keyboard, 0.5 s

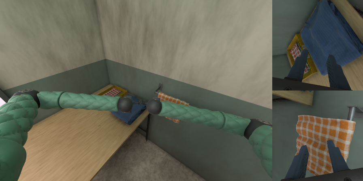R 165 530 541, 30 65 70, 6 -74 66, 36. L -48 529 558, 7 67 74, -6 74 -67, 36. Base. Head 8 35. Camera 820, 0 58 81, 100 0 0

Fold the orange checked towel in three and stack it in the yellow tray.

R> a2 f1 w2 L> a2 f2 w2 B -42 -93 -11.9
